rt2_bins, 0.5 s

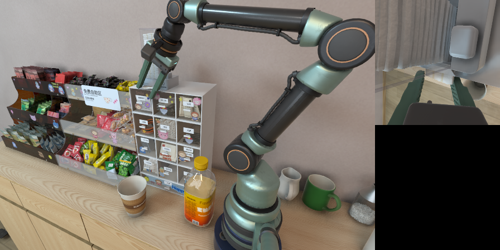R 343 -81 1243, 56 -13 -82, -83 0 -56, 38. Camera 16 375 1389, 35 -83 -43, -92 -39 0

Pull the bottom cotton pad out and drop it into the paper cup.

0 128 128 128 128 128 128 158
